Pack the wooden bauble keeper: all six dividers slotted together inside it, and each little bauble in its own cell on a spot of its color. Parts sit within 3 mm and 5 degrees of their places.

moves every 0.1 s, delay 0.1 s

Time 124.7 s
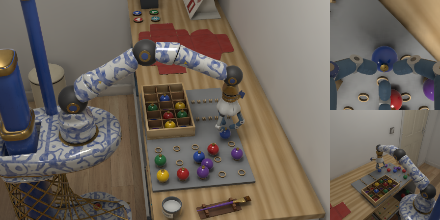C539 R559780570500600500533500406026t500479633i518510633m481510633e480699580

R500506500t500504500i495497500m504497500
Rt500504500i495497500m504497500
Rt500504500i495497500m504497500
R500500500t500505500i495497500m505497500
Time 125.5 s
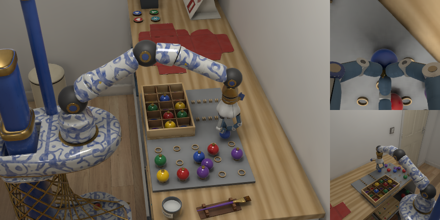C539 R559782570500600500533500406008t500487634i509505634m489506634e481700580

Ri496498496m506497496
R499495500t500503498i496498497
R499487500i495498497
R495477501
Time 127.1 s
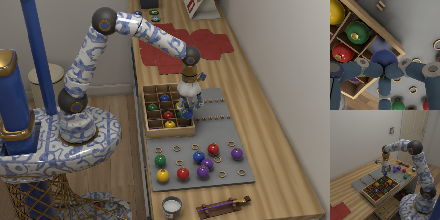C539 R520766581500600499533500406007t500487632i508504632m490506632e447670584

hold
hold
R501501500
R501506500500500501500
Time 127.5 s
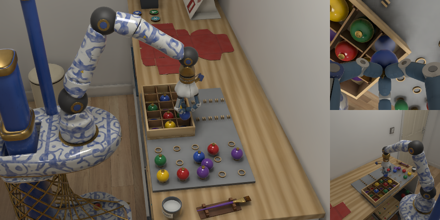C539 R518767581499600499533500406007t500487632i508504632m490506632e446670584

R501512500501500502500
R501518499
R501521499
R500521500
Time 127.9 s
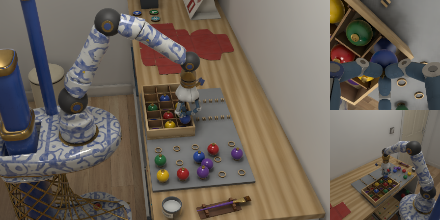C539 R519773581497600500533501406007t500487632i508504632m490506632e449671584

R500517500
R499512499
R499508500
R500504500
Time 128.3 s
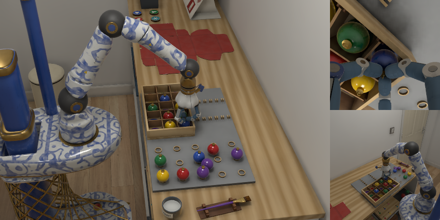C539 R519779581497600500533501406007t500487632i508504632m490506632e452673585

hold
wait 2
R500500500t500502499i496499498m504497498
Rt500501500i499500500m501500500
Rt500499500i501500500m499501500
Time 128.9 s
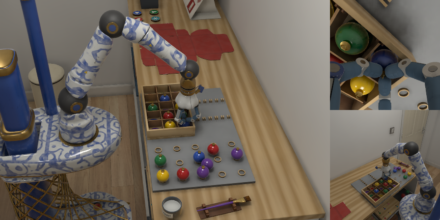C539 R519780581497600500533501406007t500487632i508504632m490506632e452674586

R500500500t500498500i502501500m498501500
Rt500497499i502501499m498501499
Rt500497500i503502500m497501500
Rt500494500i507505500m495503500
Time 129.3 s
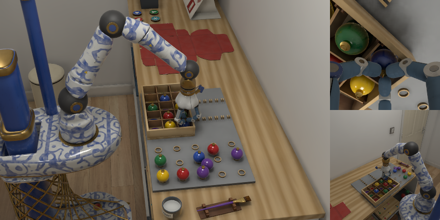C539 R519780581497600500533501406010t500485633i510505632m488507633e453674586

Rt500496500m495503500
Ri505503500
hold
R501497499t500497500i504502500m497502500
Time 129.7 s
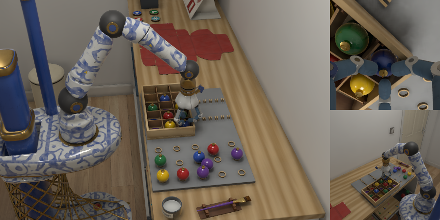C539 R519780581497600500533501406022t500480632i516509632m483509633e453674586

R503491496t500493500i507504500m494504500
R508485490
R517484479
R524487469500500499500
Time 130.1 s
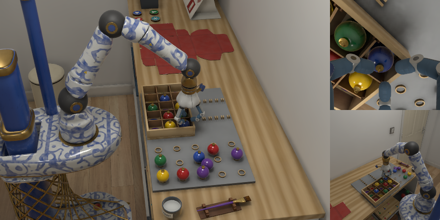C539 R520777579497600500533501406034t500475632i522512632m478512633e452673585

R529492463
R530496462
R530500463500500499500
R529501463500500498500
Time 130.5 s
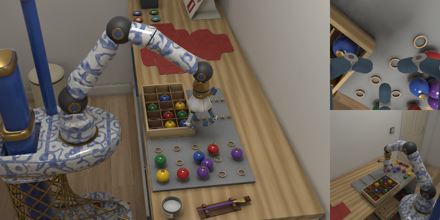C539 R531773565498600500533501406038t500473632i523514632m477513633e460678580

R526502465
R521503472499500498500
R515505482
R509504490
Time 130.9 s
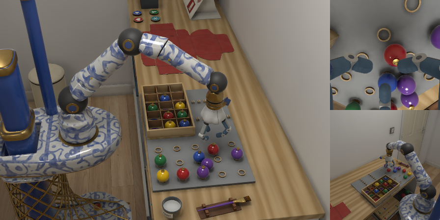C539 R541773551499600500533501406038t500473632i523514632m477513633e470685574

R504502495
hold
hold
hold
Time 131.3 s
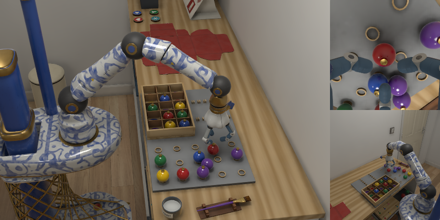C539 R545775547500600500533500406038t500473632i523514632m477513633e472688572

R499505500t500505500i496498500m504498500
R498511500t500506500
R498513500i496498500m504497500
R499513500t500503500i496498500m504497500
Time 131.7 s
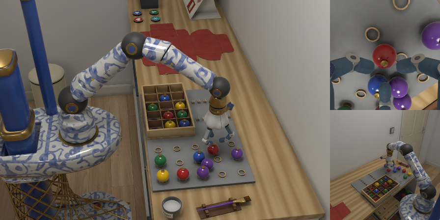C539 R544777547500600500533500406032t500477632i521512632m479512633e472688572

R500511500t500502500i496497500m504497500
R500509500t500502500i496497500m504498500
R500505500t500503500i496497500m505498500
Rt500504500i496498500m505498500
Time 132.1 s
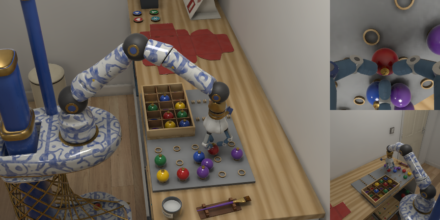C539 R544782547500600500533500406023t500480632i517510632m484509633e473689572

Rt500504500i496498500m504497500
Rt500504500i496498500m504497500
Rt500504500i496498500m504497500
Rt500504500i496498500m505498500
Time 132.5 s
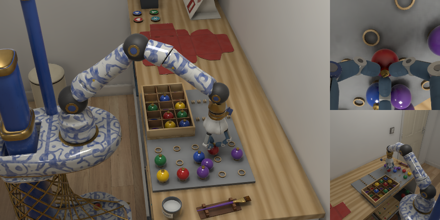C539 R544782547500600500533500406013t500485633i512507633m488506633e473689572

Rt500504500i496498500m505498500
Rt500500499i498499498m502499498
R500499500t500502498i496498496m504497496
R499491501t500502497i495497495m504497495
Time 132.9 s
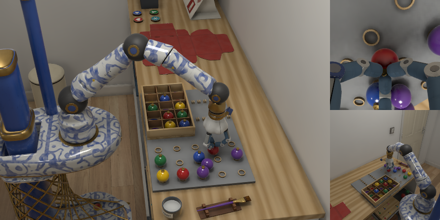C539 R544782547500600500533500406007t500488633i510506634m491505634e473689572

R498481503t500504498i495497497m505497497
R496472510t500504498m505497497
R493468518t500505498i494497497m506497496
R489470528t500505497i493496496m507496495
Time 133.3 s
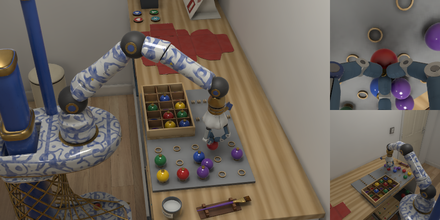C539 R544775549500600500533500406007t500487632i510506632m491505633e471686573

R485476536t500506497i493496495
R483484543
R481491546500500501500
R479496549
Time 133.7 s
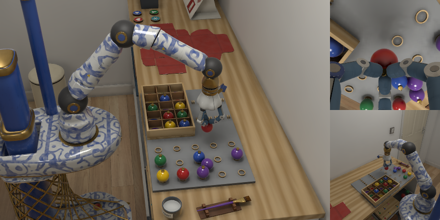C539 R538765564501600500533499406006t500488633i510506633m491505633e461679579

R478498551
R478499552
R479500552500500501500
R479500552
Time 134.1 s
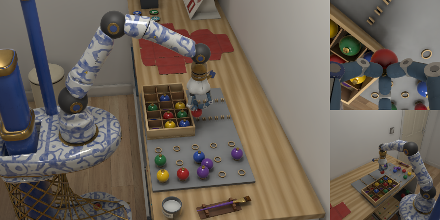C539 R529764585500600499533499406006t500488633i510506633m491505633e453674586

R479500550
R479500549
R480502548
R482503545
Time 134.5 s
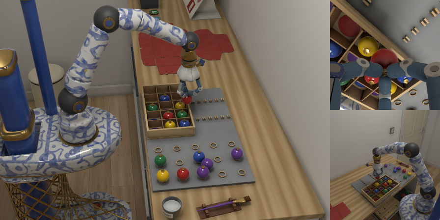C539 R520764607500600499533499406006t500488633i510506633m491505633e446672592

R484503540
R487504530
R492505518
R497504508
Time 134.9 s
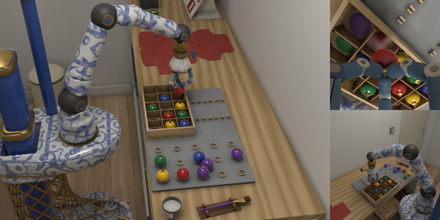C539 R513766624500600499533499406006t500488633i510506633m491505633e444672597

hold
hold
hold
hold
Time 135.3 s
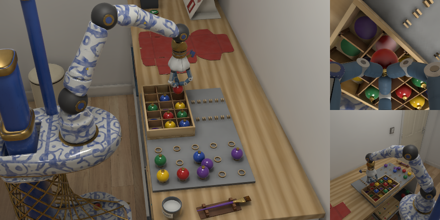C539 R513767626500600499533500406006t500488633i510506633m491505633e444673598

R500506499500500499500
R500512498
R500519498500500498500
R500522498
